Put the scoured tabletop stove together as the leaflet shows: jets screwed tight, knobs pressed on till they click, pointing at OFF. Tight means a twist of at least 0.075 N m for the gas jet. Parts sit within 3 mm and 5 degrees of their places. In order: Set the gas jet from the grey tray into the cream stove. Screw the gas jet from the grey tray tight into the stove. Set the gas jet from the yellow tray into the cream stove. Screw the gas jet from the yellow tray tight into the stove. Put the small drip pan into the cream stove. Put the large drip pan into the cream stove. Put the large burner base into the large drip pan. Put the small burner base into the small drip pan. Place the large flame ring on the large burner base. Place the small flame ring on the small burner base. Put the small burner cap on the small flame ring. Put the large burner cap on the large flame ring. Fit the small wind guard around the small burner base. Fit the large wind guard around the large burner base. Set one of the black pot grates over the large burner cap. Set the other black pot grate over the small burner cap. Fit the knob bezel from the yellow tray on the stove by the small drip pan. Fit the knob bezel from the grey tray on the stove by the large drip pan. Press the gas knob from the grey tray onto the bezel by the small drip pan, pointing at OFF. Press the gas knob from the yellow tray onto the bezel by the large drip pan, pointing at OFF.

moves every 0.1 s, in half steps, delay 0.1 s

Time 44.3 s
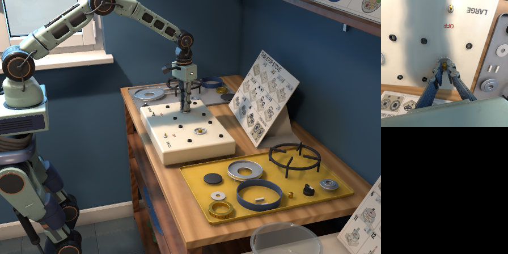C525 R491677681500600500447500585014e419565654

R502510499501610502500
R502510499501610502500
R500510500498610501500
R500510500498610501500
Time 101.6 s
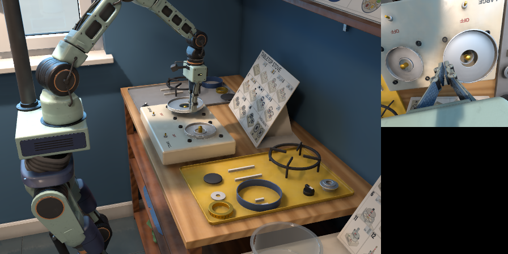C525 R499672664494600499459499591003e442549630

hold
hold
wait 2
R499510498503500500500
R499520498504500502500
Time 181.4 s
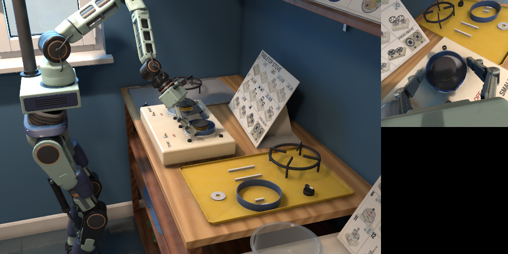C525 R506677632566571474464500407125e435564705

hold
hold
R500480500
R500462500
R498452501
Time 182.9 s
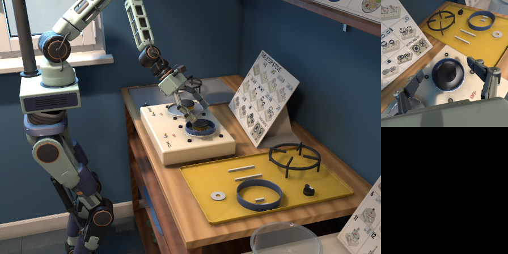C525 R506665632566571474464500407125e427552702

B500485500
B500481500
B500477500
B500474500
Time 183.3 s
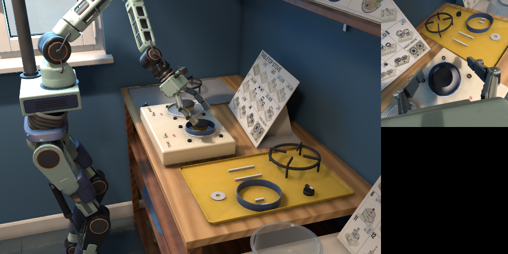C525 R507665626566571474464500407125e429552696

B500471500
B500467500
B500465500
B500465500
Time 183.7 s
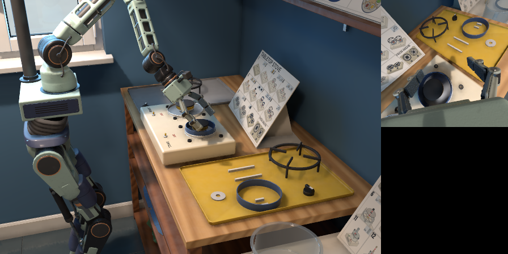C525 R511665614566571474464500407125e433552684

B500463500
B500464500
B500464500
B500466500
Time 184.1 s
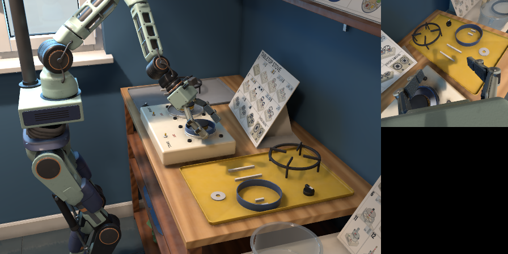C525 R516665599566571475464500407125e437552669

B500467500
B500471500
B500474500
B500478500
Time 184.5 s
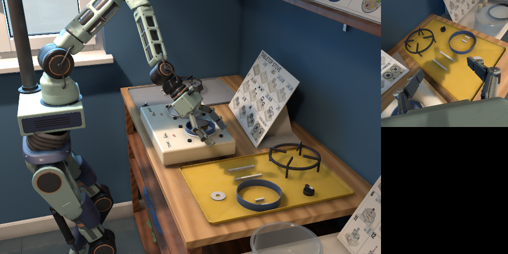C525 R520665585566571475464500407125e442552655

B501481500
B501486500
B500490500
hold
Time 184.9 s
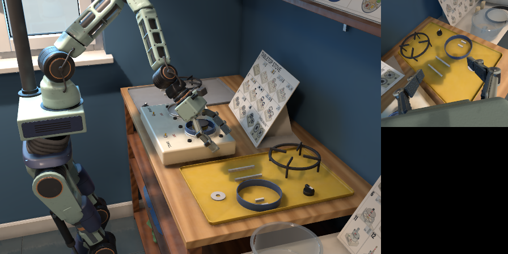C525 R523665577566571475464500407125e444552647

hold
hold
hold
hold
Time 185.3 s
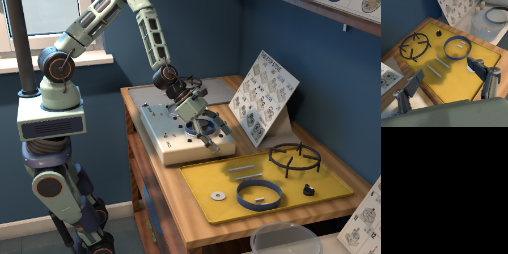C525 R523665576566571475464500407125e444552646

R504508489505518509460
R508516481508536517460
R510516477509540518460
R510514477511538517460
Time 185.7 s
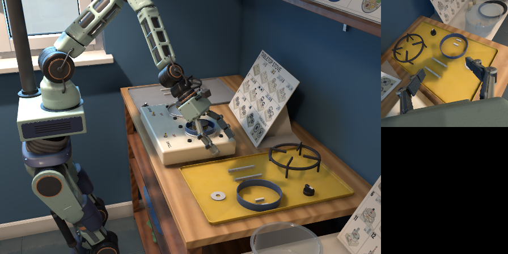C525 R524667574558575469452500412113e444550642

R511508476511538514460
R511508473513542513460e508498396
R513518469521554516460e526526407
R514526466529566520461e541552411
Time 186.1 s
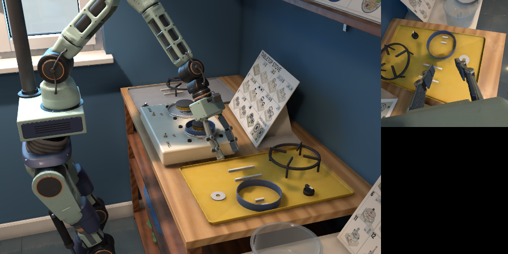C525 R526669568537584460427500431056e445546618

R515530462535572518500e548568416
R515530465538572513500e547578424
R515528465539572507500
R517526463538572503500
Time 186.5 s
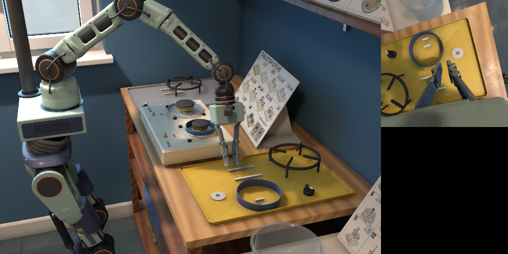C525 R530675561507596471402500478017e454560600

R516522469533566496500
R512518477528558493500
R511518481516536495500
R509522482507516497500
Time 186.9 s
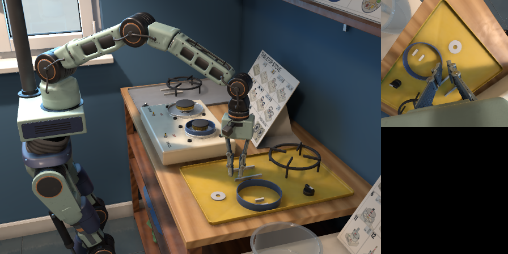C525 R533680554499600496404500529017e459575587

R505520491
R502512496
hold
R501502502500500500500
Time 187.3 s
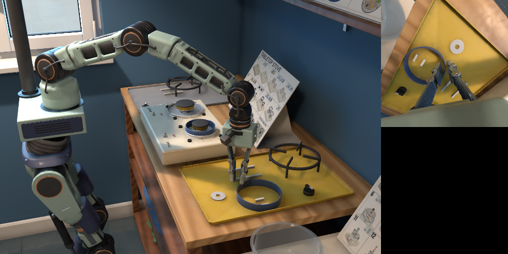C525 R534683552500600500407500536017e460580584

R500500500
hold
hold
R501518502
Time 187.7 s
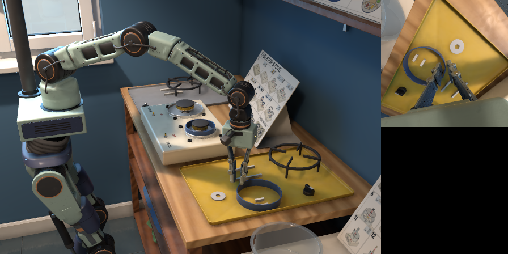C525 R534684552500600500407500536017e460580584

R501534502
R500538503
R501530502
R500520500
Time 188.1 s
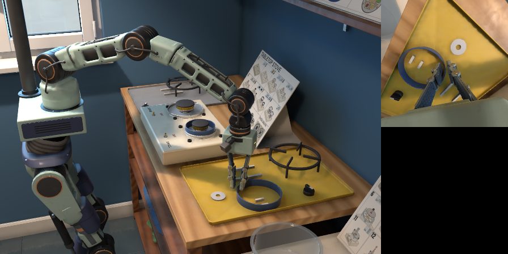C525 R534690552500600500407500536017e461583583

R500512500
hold
R500502500
hold
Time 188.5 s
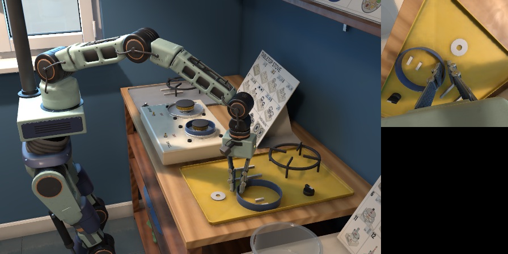C525 R535692552500600500407500536017e461585583

hold
hold
R500500500500500500483
hold
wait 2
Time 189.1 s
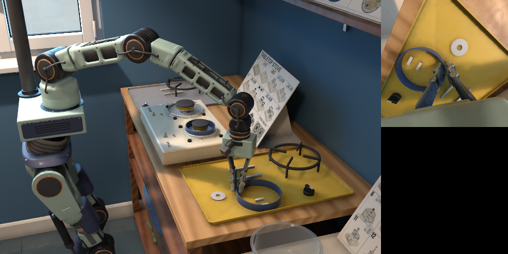C525 R535692552500600500407500536005e461585583

hold
hold
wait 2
R498474507
R492450519
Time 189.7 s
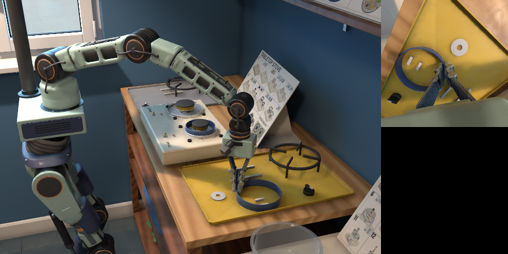C525 R535692552500600500407500536003e461585583

R479442548500502500500
R468452575500504500500
R465458590500506500500
R462462593
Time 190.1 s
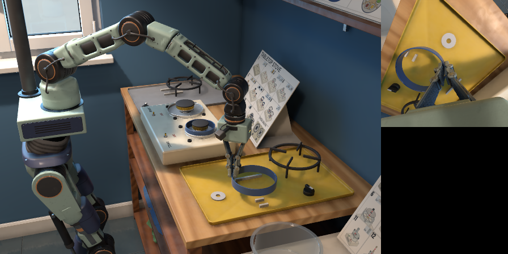C525 R531682562501600500407501537003e457570589

R462466593501504502500
R462466593501506502500
R462466593501506502500
R462466593501504502500
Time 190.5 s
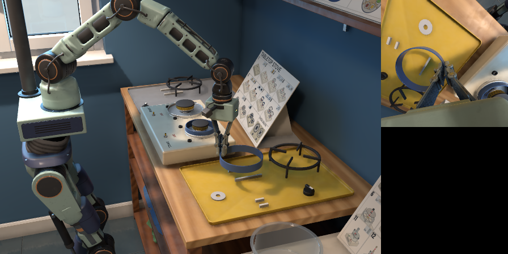C525 R522674583501600500409501541003e451555600

R463466594501504502500
R461466595501506502500
R460470594501506502500
R462474593501506502500
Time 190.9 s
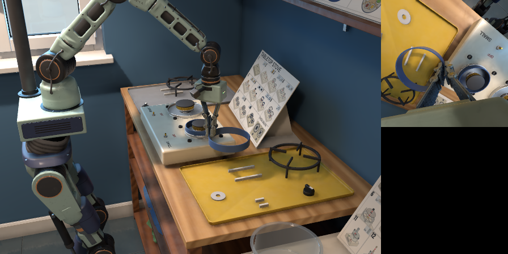C525 R513666604501600500410501544003e443544611

R463480594501506502500
R461484598
R458490601500504500500
R459496599500506500500
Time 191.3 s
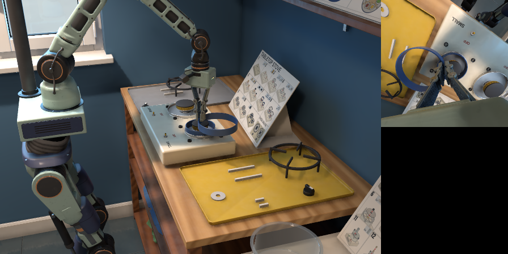C525 R505662625500600500412500548003e435538620

R459498599501506502500
R461498598501504502500
R458500598500504500500
R460500597500506500500
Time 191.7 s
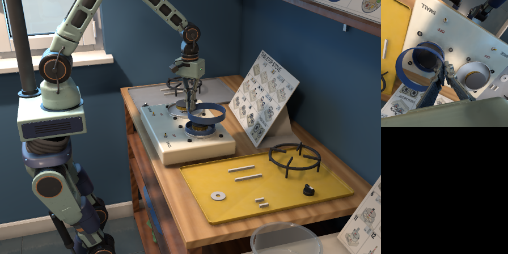C525 R496661647500600500414500552003e430536629

R459500599503506500500
R459500599503504500500
R458500601500504500500
R458500601500506500500
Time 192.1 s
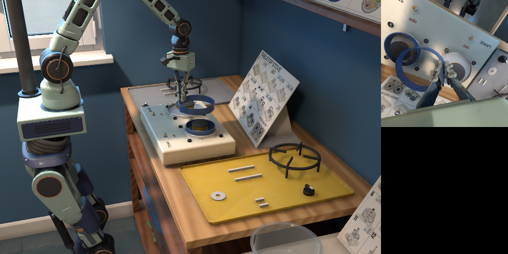C525 R487661668500600500417500555003e427535637

R462508590
R467520580503504500500
R479532550
R492536522
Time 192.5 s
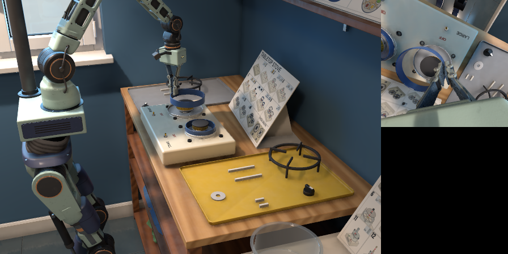C525 R478664688500600500419500558003e426537647

R499528506
R500516500
hold
hold
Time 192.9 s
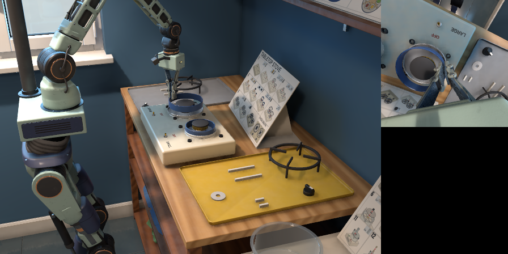C525 R477670691500600501419499558003e428540649

R500500500
hold
hold
R500498500499502498500
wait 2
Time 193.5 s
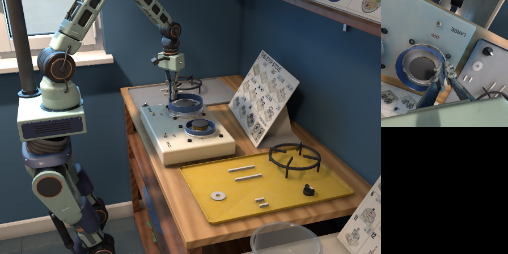C525 R477670691500600500419500559003e428540650

R497506497506500495500
R497514497512500493500
R497514497511500494500
R499510498505498496500
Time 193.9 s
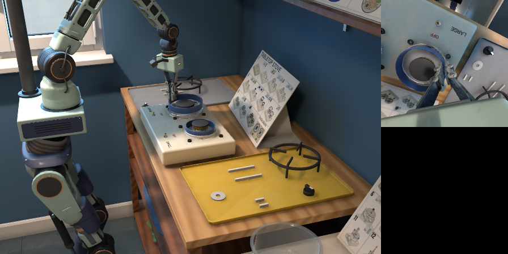C525 R477671691503600505419500559003e427539648

R497506497
R495502494
R496502495498502501500
R499504498497502503500
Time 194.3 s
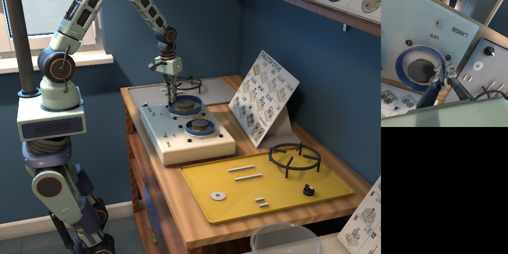C525 R476673690505600507419500558003e427539647

R501506502494500505500
R501506502491500505500
R503506503493500503500
R503506503495500504500
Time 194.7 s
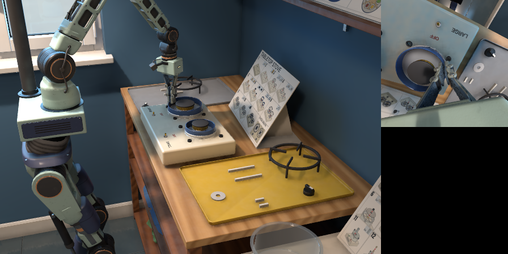C525 R476674690502600502419500559003e429541650

R501504502497500503500
hold
hold
hold
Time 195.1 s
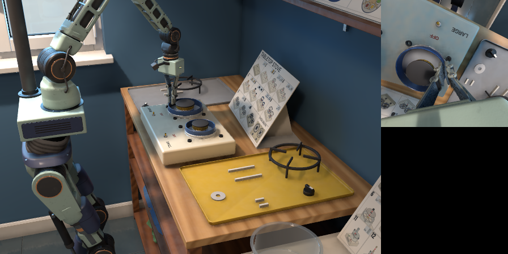C525 R477675691500600500419500559003e430542651

hold
R500502500
R500504500
hold
R500500500500500500510
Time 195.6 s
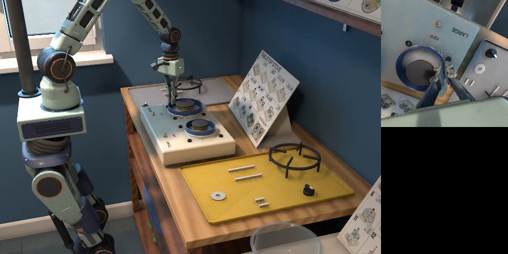C525 R477675691500600500419500559003e430542651

R500500500500500500509
hold
hold
hold
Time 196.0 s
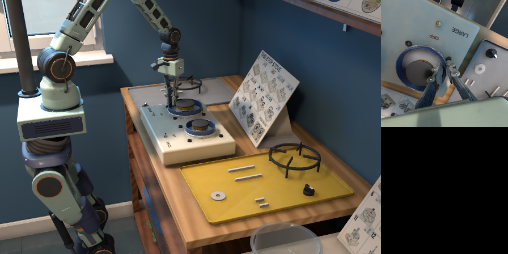C525 R477675691500600500419500559015e430542651

hold
R500474503
R500448510500500500540
R499444540503498497540
R496462572506496495540
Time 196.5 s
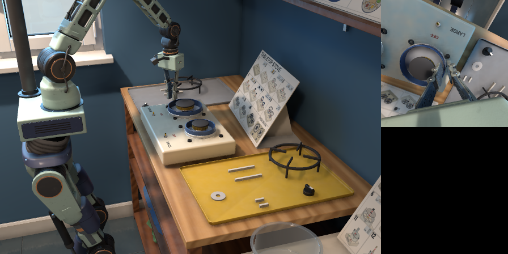C525 R477668692500600500419500559017e428540650

R497484595506496495540
R497502605509496495540
R498510607511494494529
R497510605511494494500
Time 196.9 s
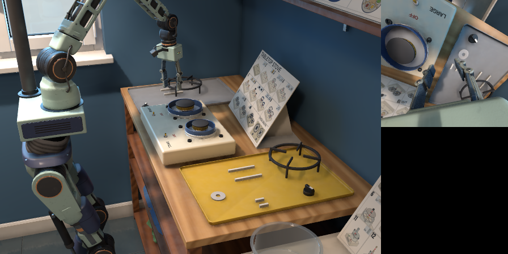C525 R476666713504600506417500556069e426542656

R496510606512494493500
R496510606512494493500
R497510605511496494500
R498510607511496494500
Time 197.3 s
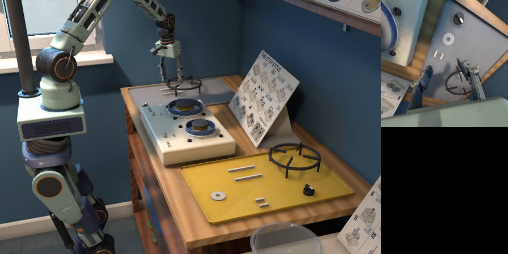C525 R476668737508599514415500552076e427549666

R497510608512494493500
R497510605512494493500
R496510603512496493500
R497510605512496493500
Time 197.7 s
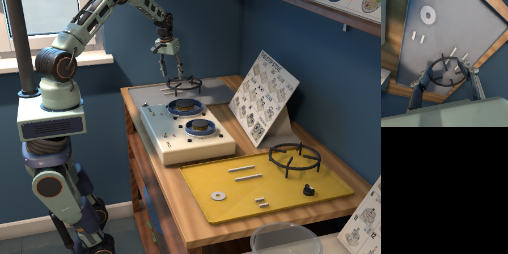C525 R475670760512597521413500549076e427560677

R498510599511494494500
R499510588511494494500
R498514568509496495500
R500516544507498497500
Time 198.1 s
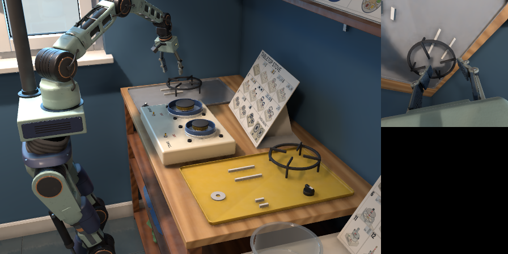C525 R474672781514595528411500546076e426574687

R503514523
R503512507
hold
hold
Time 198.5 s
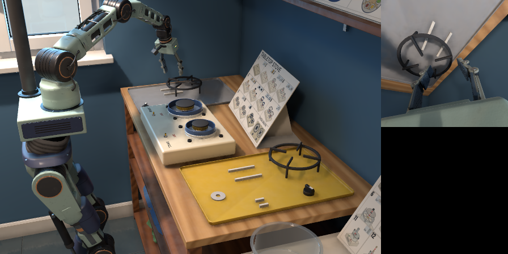C525 R474675785515594530411500545076e426580690

R500500500
hold
hold
R499518498
R499534498
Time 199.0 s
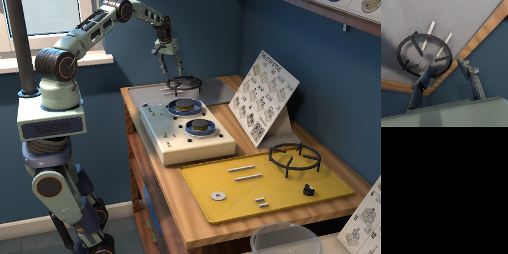C525 R474675785515594531411500545076e426579690

R500538500
R500530500
R500520500
R500512500
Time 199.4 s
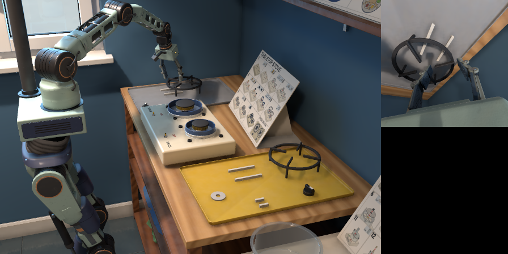C525 R474683785515594530411500545076e427583692

hold
hold
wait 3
R500500500500500500460
R500500500500500500460
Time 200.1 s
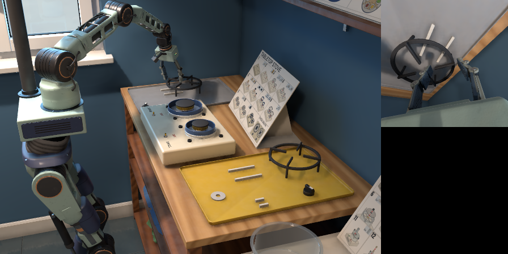C525 R474684785515594531411500545076e427584692

R500500500500500500460
R500500500500500500460
R500500500500500500490
R500500500500500500490
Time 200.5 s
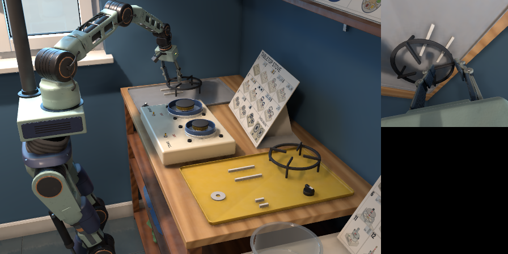C525 R474684785515594531411500545060e427584692

R500500500500500500490
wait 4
R501476494
R501452482
R505438452
R503442421
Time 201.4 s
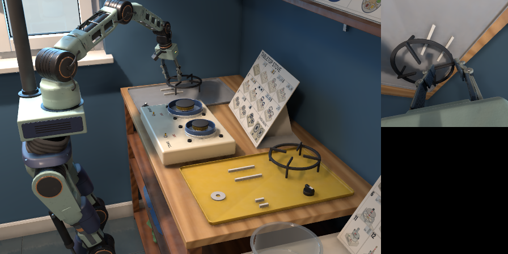C525 R474680784515594531411499545060e427579690

R502452406
R502458401497502500500
R504462399
R503464402
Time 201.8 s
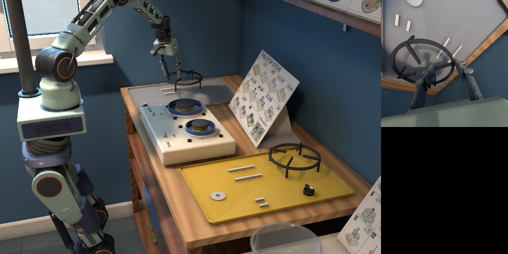C525 R475669764515594531411499546060e427559677

R504464399
R503462402
R505462404
R503464402497502500500
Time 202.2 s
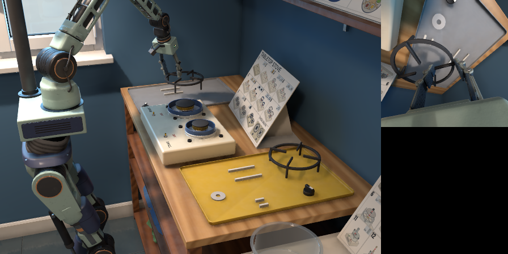C525 R475662742515594531411499546060e426545661

R503468402
R505470401
R505474398
R504480397
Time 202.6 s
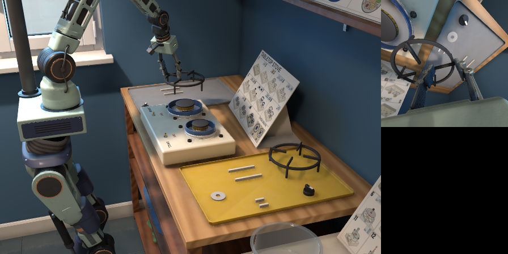C525 R476655721516594531412500547060e422535646

R504490394
R504500397
R505516404499502498500
R504528422
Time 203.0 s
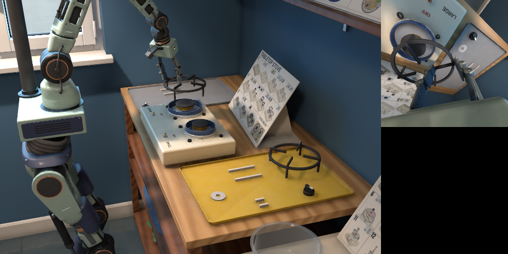C525 R477653698516594531411499546060e417529632

R502536452
R501536479
R498526494497500500500
R499514498
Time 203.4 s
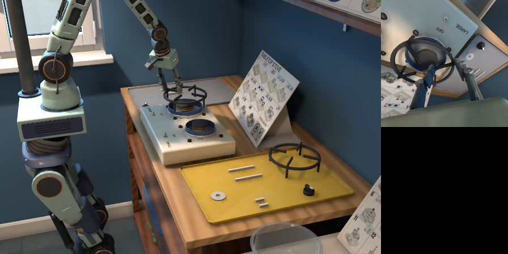C525 R477661687516594531412499547060e421530627

hold
hold
hold
hold
hold
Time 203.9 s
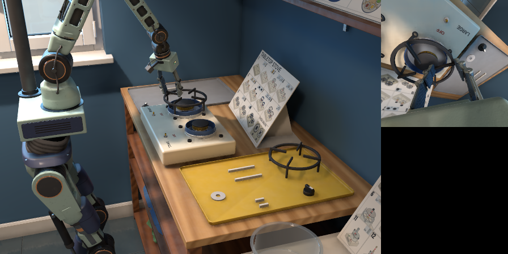C525 R477663686515594530412499547060e422531628

R499508498499500496500
R499516498
R497516500
R500510500
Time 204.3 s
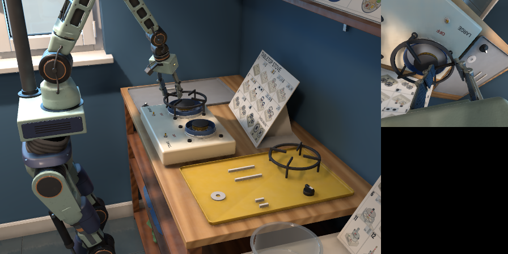C525 R477665686517594530412500547060e423531629

R500508500
R500508500
hold
hold
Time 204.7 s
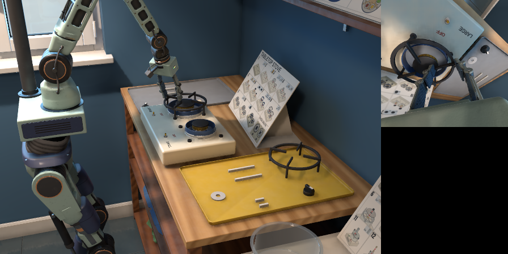C525 R477668687516594530412500547060e425533629

hold
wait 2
R500500500500500500512
hold
hold
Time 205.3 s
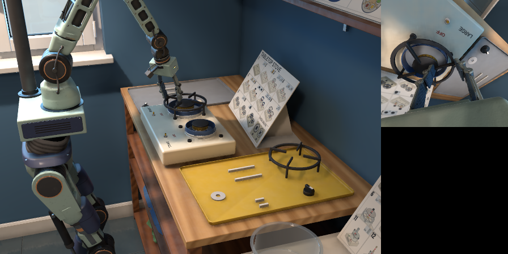C525 R477668687516594530412500547062e426533629

hold
hold
hold
R502474496
